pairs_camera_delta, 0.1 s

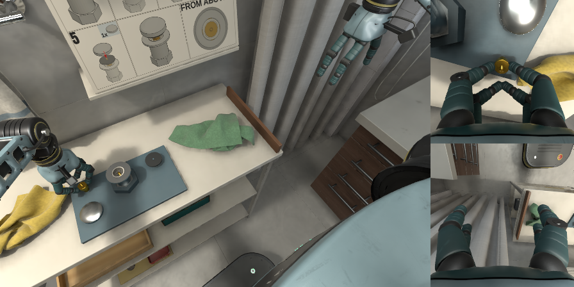R 317 -190 553, 0 57 82, -82 47 -33, 112, tips 19 -66 131, 19 66 131, -19 66 131, -19 -66 131. L -389 108 642, 0 57 82, -67 61 -43, 18, tips 19 16 130, 19 -18 130, -19 -5 127, -19 5 126. Base. Camera 630, 0 -57 -82

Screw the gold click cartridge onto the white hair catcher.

R: position x=+0 y=+0 z=+0 rotation rx=+0.1 ry=+0.0 rz=+0.0 | L: position x=+0 y=+0 z=+0 grip=-15 thumb thumb_x=-1 thumb_y=-20 thumb_z=-9 index index_x=+0 index_y=+31 index_z=-16 middle middle_x=+0 middle_y=+17 middle_z=-10 ring ring_x=+0 ring_y=-17 ring_z=-10 | base forward=+0 left=+0 turn_left=+0.0
